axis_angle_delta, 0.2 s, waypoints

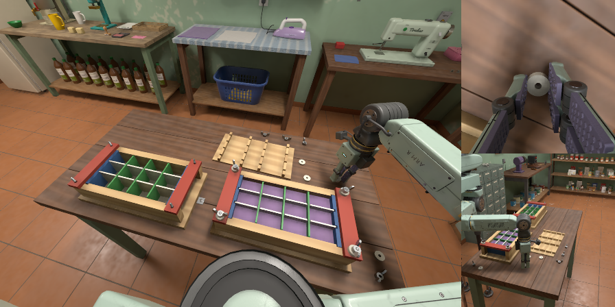R 684 -238 34, 1 0 -100, 51 -86 1, 21. Base. Camera 233 21 546, 65 18 -74, 27 -96 0

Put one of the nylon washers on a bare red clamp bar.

position: -0.7 1.1 4.5; rotation: 0.12 0.98 -0.17 0.1; gripper: 1.3
base: 0.0 0.0 0.0
